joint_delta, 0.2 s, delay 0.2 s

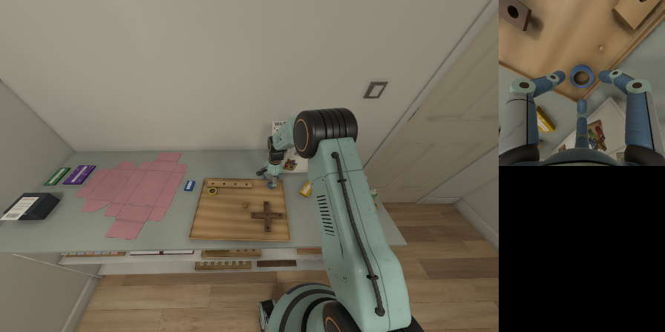R joints -1 50 85 0 40 5, 570 10 57, 0 0 -100, 100 -7 0, 58, tips 0 -37 147, 32 19 147, -32 19 147. Torso joints 315. Base. Head -8 48. Camera 47 200 766, 67 -9 -74, -13 -99 0

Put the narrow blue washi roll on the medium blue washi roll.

R501532492500476511501t500499500i501500500m500500500 B500500500
